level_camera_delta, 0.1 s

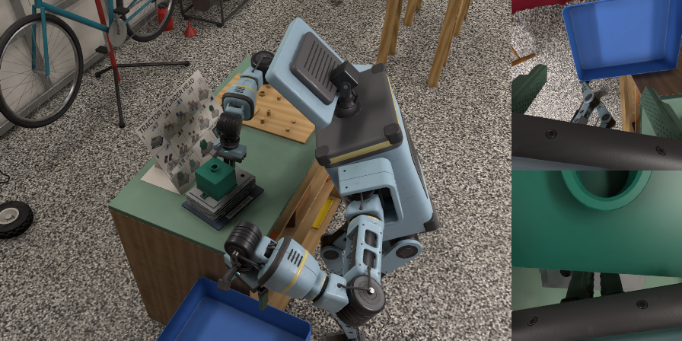R -143 1298 1310, -8 99 -9, -92 -4 40, 9. L -62 1142 714, 0 100 0, -66 0 75, 110. Base. Camera 1399, -3 70 71, 100 4 0

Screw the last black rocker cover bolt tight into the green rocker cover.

R502500499496556495491 L500500500 B500500500
